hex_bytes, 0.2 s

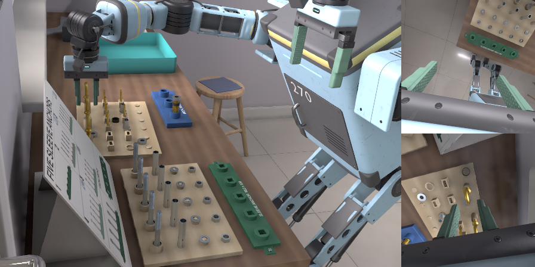R -264 535 1143, -1 100 1, -97 -1 -24, 34. L 235 270 795, 0 100 0, -41 0 91, 110. Base. Camera 689, 4 47 88, 100 -9 0

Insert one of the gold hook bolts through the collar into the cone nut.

81B7EF8E4800800800B15800800800800800800000800800800
